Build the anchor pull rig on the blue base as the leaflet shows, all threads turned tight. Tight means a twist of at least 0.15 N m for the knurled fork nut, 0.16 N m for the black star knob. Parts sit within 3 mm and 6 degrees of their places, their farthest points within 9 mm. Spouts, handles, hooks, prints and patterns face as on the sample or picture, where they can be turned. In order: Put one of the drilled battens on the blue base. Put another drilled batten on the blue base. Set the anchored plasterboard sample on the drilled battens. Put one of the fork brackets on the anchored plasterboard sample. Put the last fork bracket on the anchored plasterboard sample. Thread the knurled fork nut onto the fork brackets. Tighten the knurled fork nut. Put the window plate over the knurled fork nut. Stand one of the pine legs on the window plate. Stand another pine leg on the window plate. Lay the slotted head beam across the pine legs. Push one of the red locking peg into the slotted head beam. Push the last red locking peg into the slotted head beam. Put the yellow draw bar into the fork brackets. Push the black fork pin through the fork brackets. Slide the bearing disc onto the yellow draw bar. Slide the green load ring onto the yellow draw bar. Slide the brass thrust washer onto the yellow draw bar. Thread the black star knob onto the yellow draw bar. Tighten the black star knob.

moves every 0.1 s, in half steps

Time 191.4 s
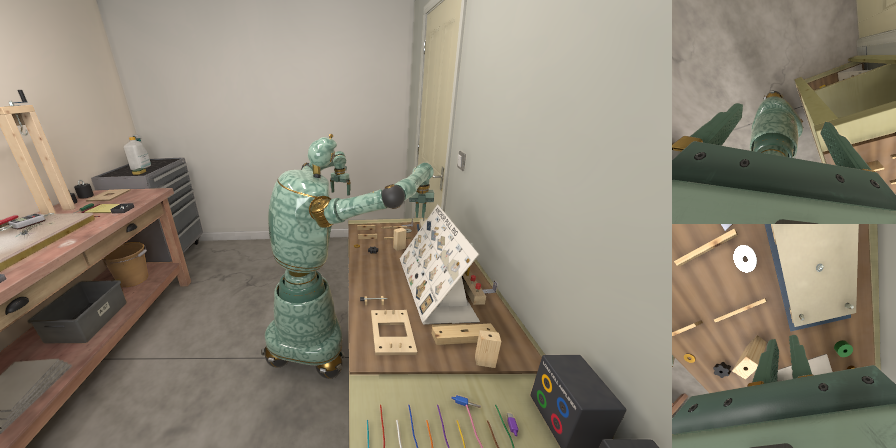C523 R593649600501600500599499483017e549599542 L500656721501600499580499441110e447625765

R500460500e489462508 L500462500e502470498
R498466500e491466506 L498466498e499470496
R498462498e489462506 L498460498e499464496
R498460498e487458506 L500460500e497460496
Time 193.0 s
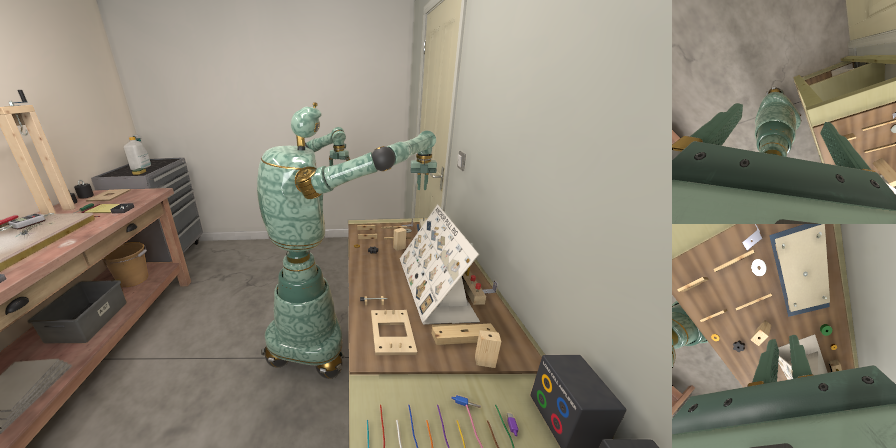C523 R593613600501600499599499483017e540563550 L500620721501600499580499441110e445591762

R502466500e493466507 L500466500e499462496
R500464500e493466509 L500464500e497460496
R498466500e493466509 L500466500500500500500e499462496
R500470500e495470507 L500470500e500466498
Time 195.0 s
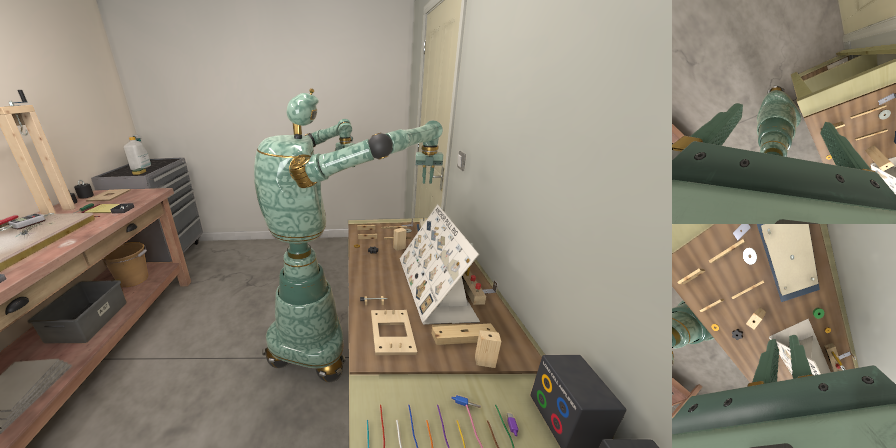C523 R595603586500600499597500477017e536551543 L509609713499600499577500436110e456578755

B502495492
B501497495
hold
hold
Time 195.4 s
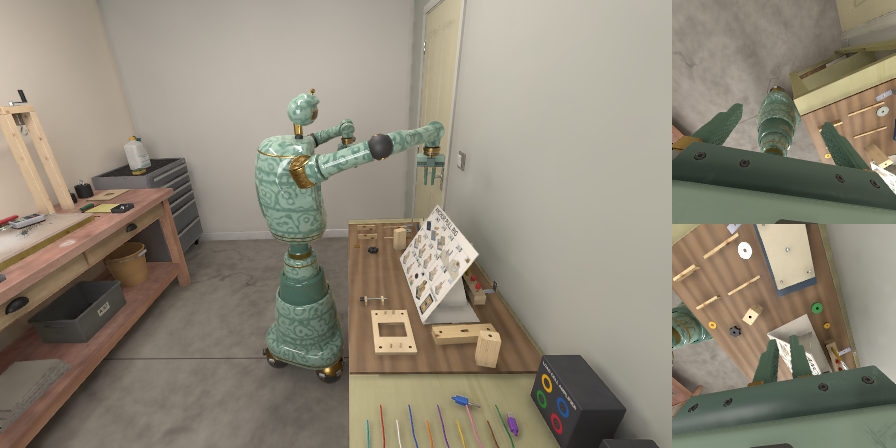C523 R595603582500600499597500475017e536551540 L512609710499600499575500434110e459578754

B500500499
B501499498
B501498497
B500498497
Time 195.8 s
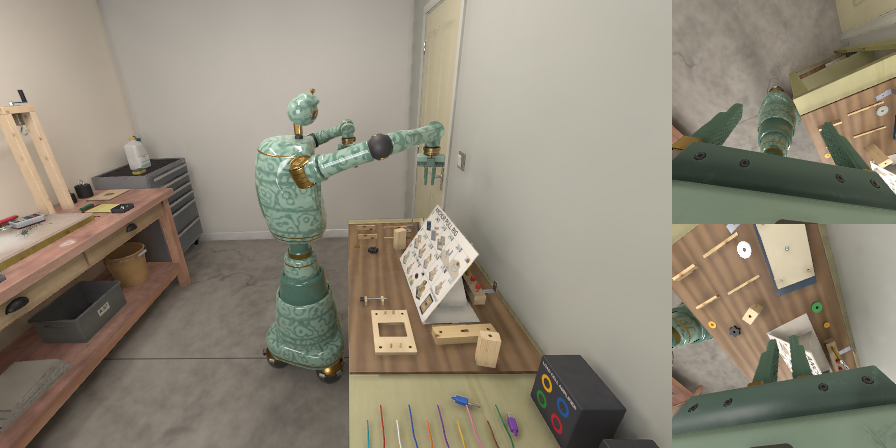C523 R595603581500600499597500475017e535551539 L512609710499600499575500434110e460578753

B500498497
B501498496
B501498495
B501497495
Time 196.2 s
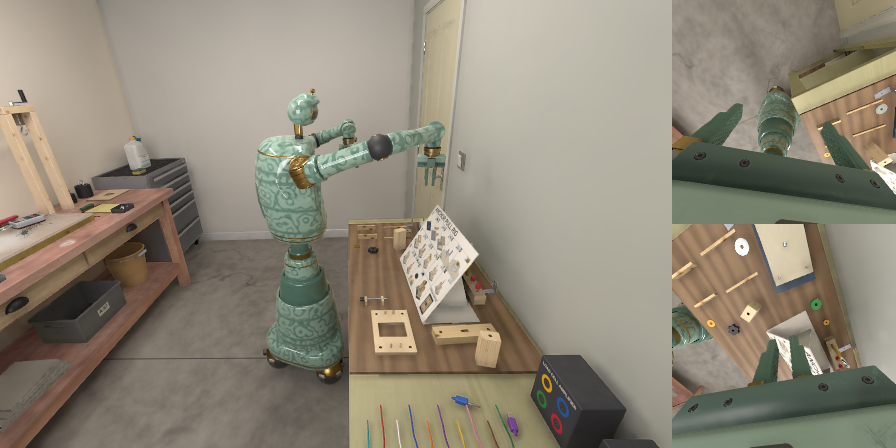C523 R595603578500600499596500473017e535551537 L514609708500600499574500433110e462578752

B501497495
B501497494
B502497494
B502496493
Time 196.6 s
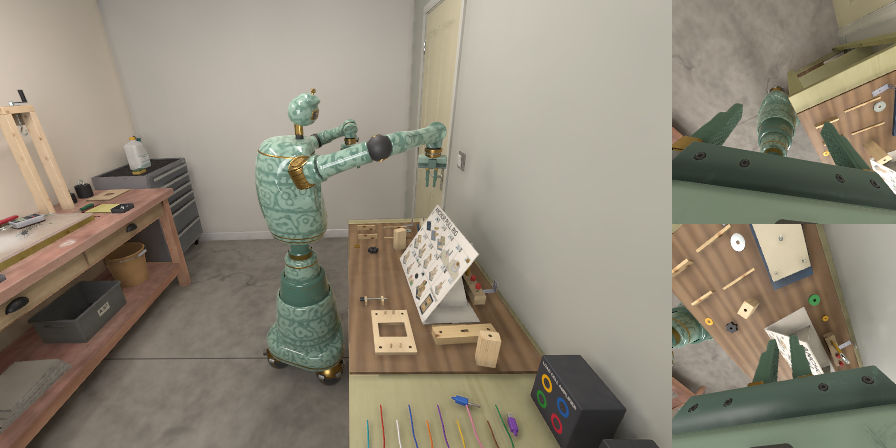C523 R595602574500600499596500472017e534551534 L516609705500600499573500432110e465578750

B501496493
B501496493
B502495492
B502495492
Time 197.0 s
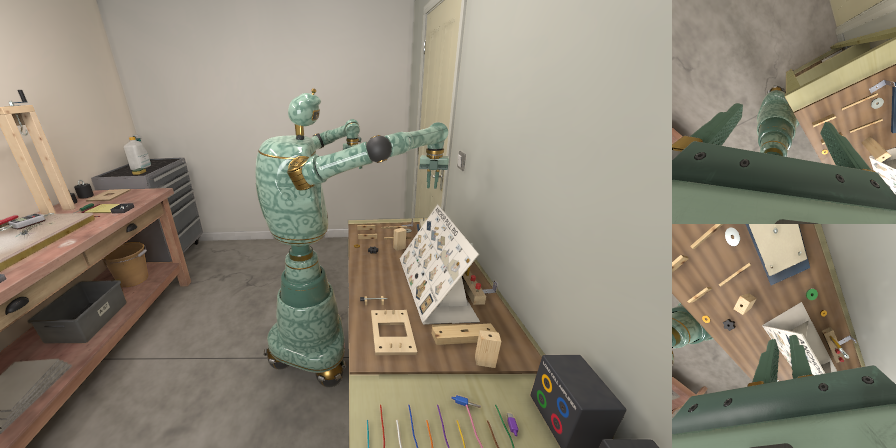C523 R595602569500600499595500469017e533551530 L519609702500600499572500430110e469578748

B501496492
B501496492
B502495491
B502495491
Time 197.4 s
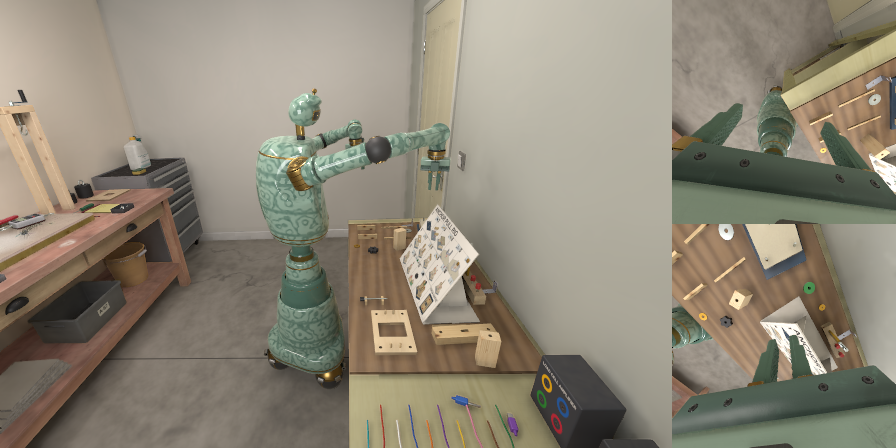C523 R595602564500600499595500467017e532551526 L522609698499600499570500429110e473578745

B502495491
B502495491
B502494491
B502494491
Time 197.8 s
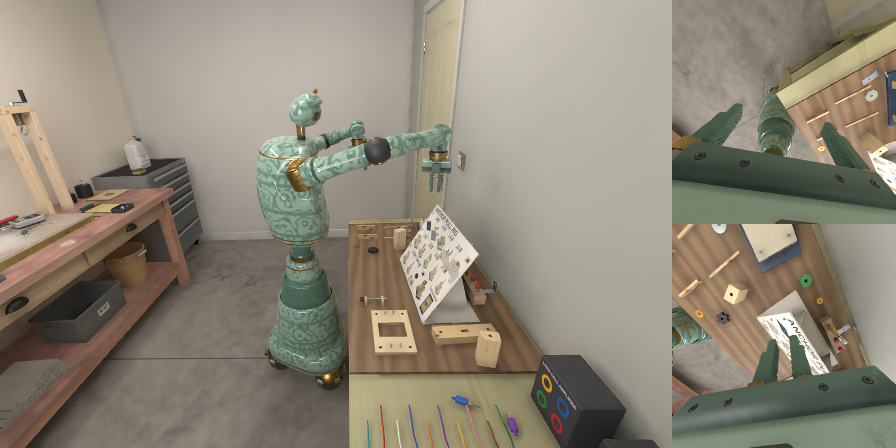C523 R594602557500600499593500464017e531551522 L526609694499600499568500426110e478578742

B502495491
B502496491
B502495492
B502495492
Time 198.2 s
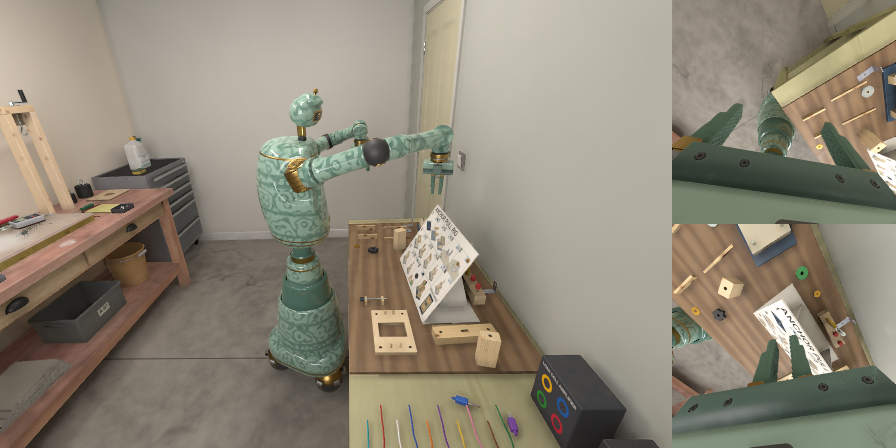C523 R594602551500600499592500462017e529551517 L529609689499600499566500425110e482578739

B502496492
B498504508
B494511521
B495510519
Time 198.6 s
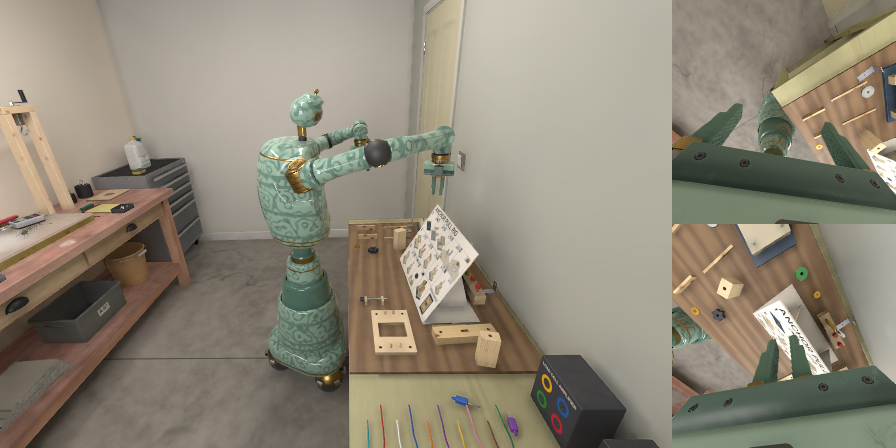C523 R595603551500600500593500463017e530551520 L528609689499600500566501425110e479578741

hold
hold
hold
hold
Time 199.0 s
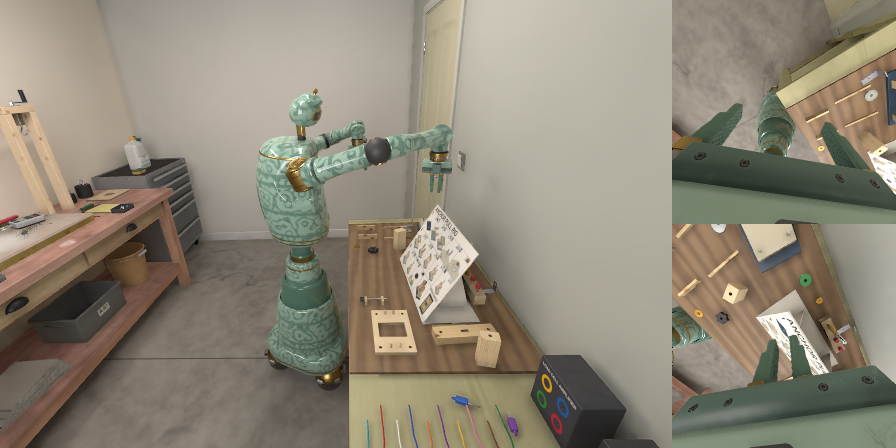C523 R595603556500600500594500465017e531551522 L526609693499600500568500427110e477578743

hold
hold
hold
hold
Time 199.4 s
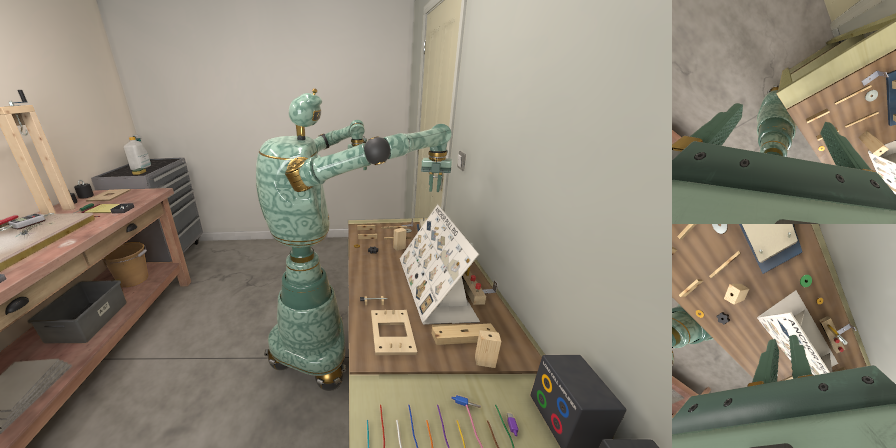C523 R594603558500600499594500465017e531551522 L525609694499600499568500427110e477578743

hold
hold
hold
hold
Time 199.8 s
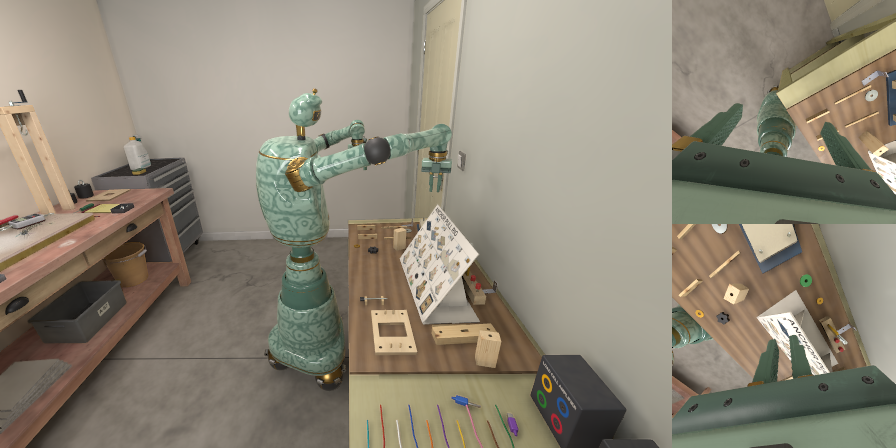C523 R594602558500600499594500465017e531551522 L525609694499600499568500427110e477578743

hold
hold
hold
B500499499
B500498497
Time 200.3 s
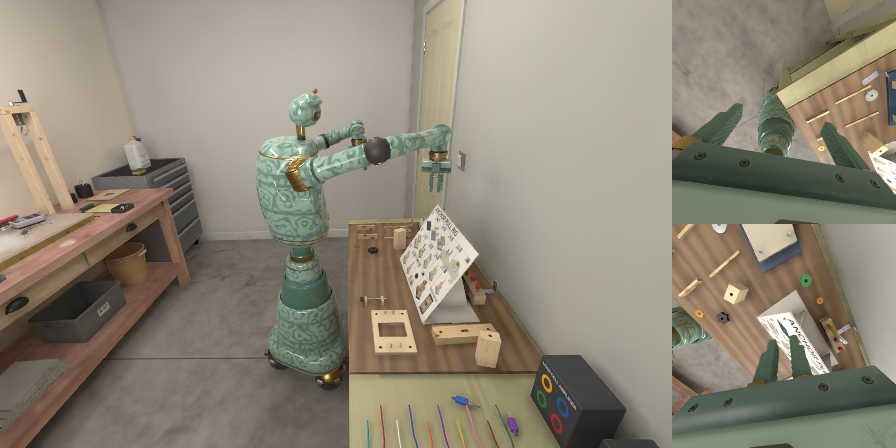C523 R594602558500600499594500465017e531551522 L525609694499600499568500427110e477578743

B501497494
B501497492
B501496490
B501494489
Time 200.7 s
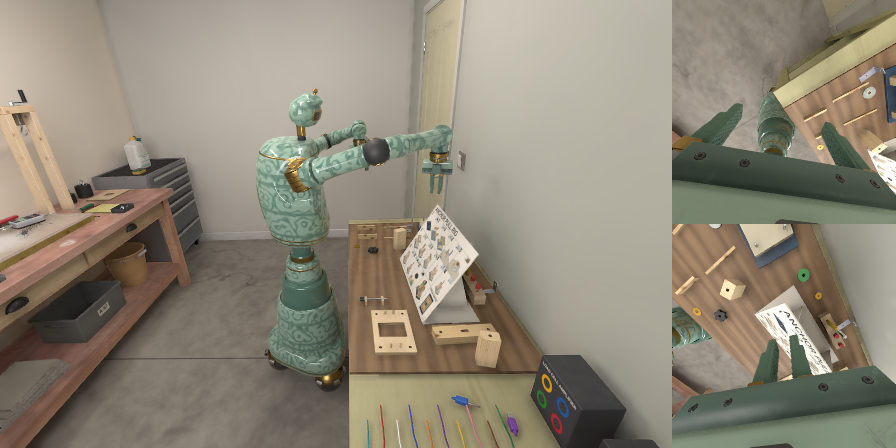C523 R594603553500600499593500463017e529551518 L527609691499600499567500425110e481578740

B501493487
B501493485
B502492484
B502492484
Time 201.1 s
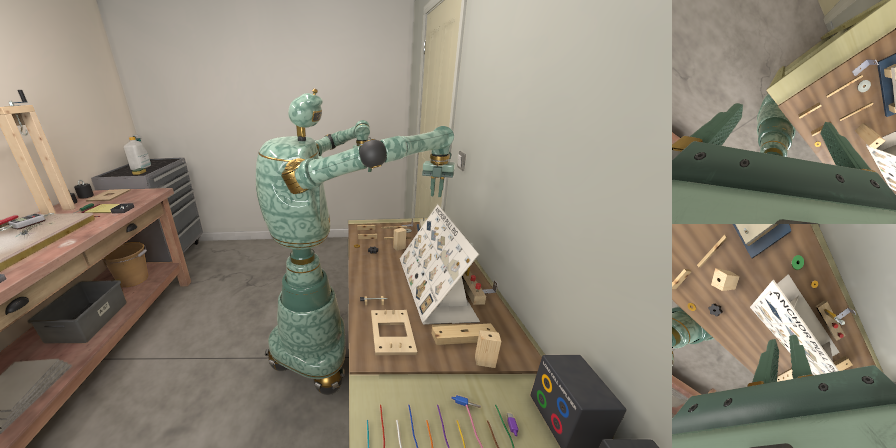C523 R592602543500600499591500459017e526551512 L532609683499600500563500422110e487578735

B502492484
B501492484
B501492484
B502492484
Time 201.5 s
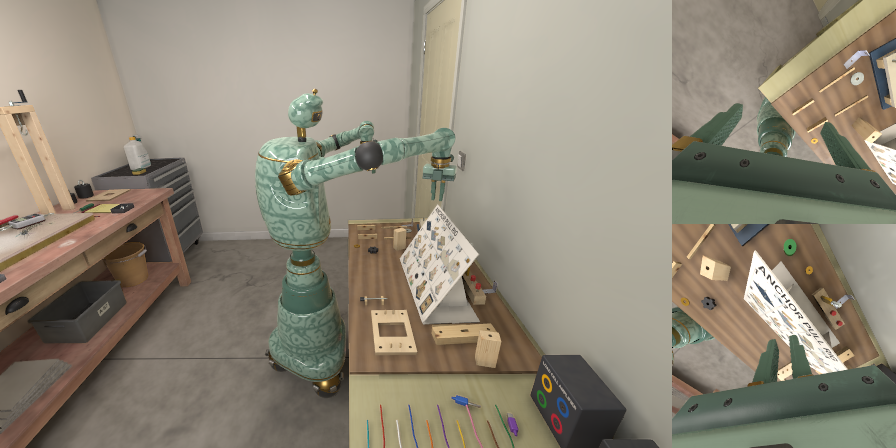C523 R589603532500600499589500454017e522551504 L536609675499600500559500419110e494578730

B502492484
B502492485
B502493487
B501495489
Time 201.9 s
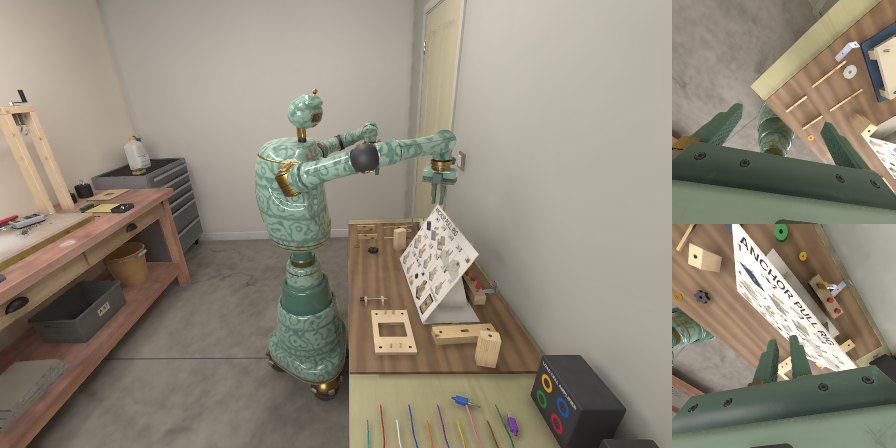C523 R587603522500600499587500450017e518551498 L540609668499600500555500417110e501578724

B501496491
B501496493
B501497495
B500498496
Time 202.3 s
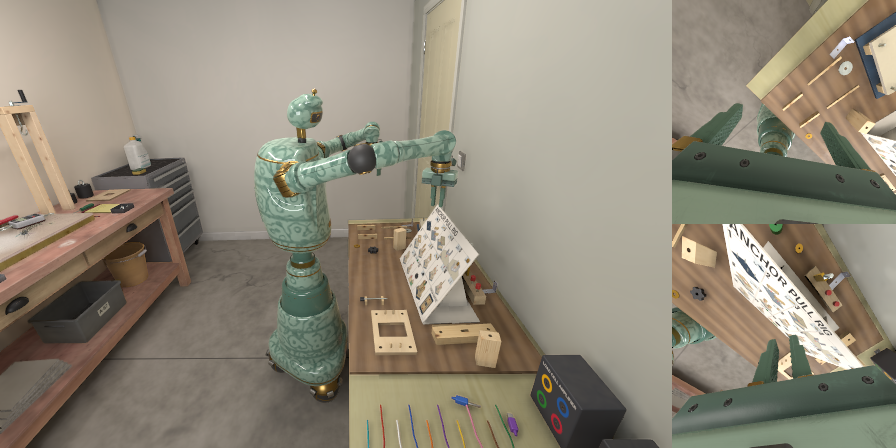C523 R585602518500600499586500448017e516551494 L542609665499600500554500416110e504578721

B500500501
B498506513
B497511521
hold
